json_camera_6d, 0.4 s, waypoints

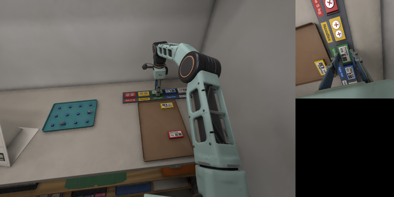R 62 -53 903, 0 71 70, -12 -70 70, 39. Base. Camera 639, 0 -71 -70
{"arm": {"position": [0.062, -0.053, 0.903], "rotation": [-0.993, 0.079, -0.085, -0.116, -0.700, 0.704], "gripper": 0.039}, "base": [0.000, 0.000, 0.000]}

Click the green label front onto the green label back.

{"arm": {"position": [0.062, -0.052, 0.904], "rotation": [-0.993, 0.079, -0.085, -0.116, -0.699, 0.705], "gripper": 0.049}, "base": [0.000, 0.000, 0.000]}
